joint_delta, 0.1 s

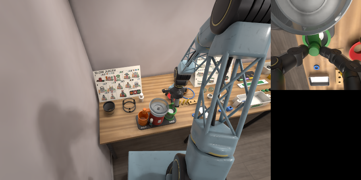R joints 11 30 2 126 -6 28 -4, 548 -84 210, -7 -2 -100, 100 2 -7, 18, tips 0 -26 175, 30 94 176, 0 16 177, -30 95 177. Torso joints 596. Base. Camera 18 203 984, 65 -1 -76, -1 -100 0

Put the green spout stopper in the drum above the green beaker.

R499500499500502500503499t500499500i500500501m500501500r500501500 B500500500
